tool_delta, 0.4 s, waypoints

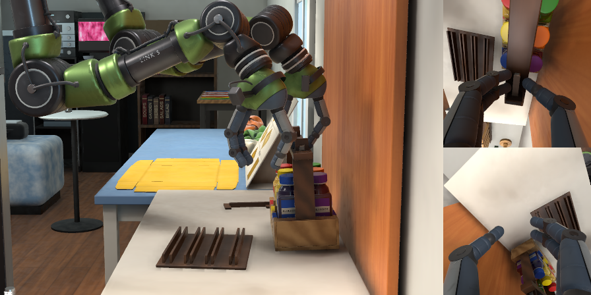R 65 203 1185, -1 100 2, -86 -2 51, 41, tips 0 -30 146, 12 28 147, -12 28 147. L 160 203 1413, -3 100 0, 100 3 -1, 17, tips 0 17 145, 12 -17 147, -12 -16 146. Base. Camera 425, 0 15 99, 100 0 0

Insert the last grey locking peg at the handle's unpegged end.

R501500500501500499501t500500500i500500500m500500500 L503506485501500500492t500492497i500500500m500500500 B500500500
